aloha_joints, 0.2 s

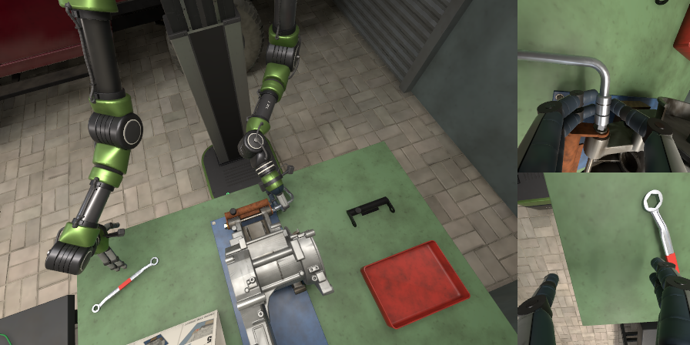R joints 34 25 58 -23 -115 -38, 447 -513 834, 0 0 -100, 100 0 0, 126, tips 0 -75 146, 12 74 147, -12 74 147. L joints -37 -6 92 -65 -52 -105, 514 54 866, 46 12 -88, 86 17 47, 14, tips 0 15 143, 12 -16 145, -12 -15 145. Torso joints 725. Base. Camera 760 -70 1682, -43 10 -90, 33 94 -5
[-0.652, -0.102, 1.607, -1.137, -0.900, -1.827, 0.11, 0.000, 0.015, 0.143, 0.012, -0.016, 0.145, -0.012, -0.015, 0.145, 0.590, 0.429, 1.010, -0.406, -2.013, -0.657, 1.00, 0.000, -0.075, 0.146, 0.012, 0.074, 0.147, -0.012, 0.074, 0.147, 0.725, 0.000, 0.000, 0.000]

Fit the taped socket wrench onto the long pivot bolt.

[-0.653, -0.095, 1.608, -1.131, -0.904, -1.836, 0.00, 0.000, -0.006, 0.132, 0.012, 0.003, 0.137, -0.012, 0.002, 0.138, 0.590, 0.430, 1.006, -0.406, -2.011, -0.656, 1.00, 0.000, -0.075, 0.146, 0.012, 0.074, 0.147, -0.012, 0.074, 0.147, 0.725, 0.000, 0.000, -0.001]
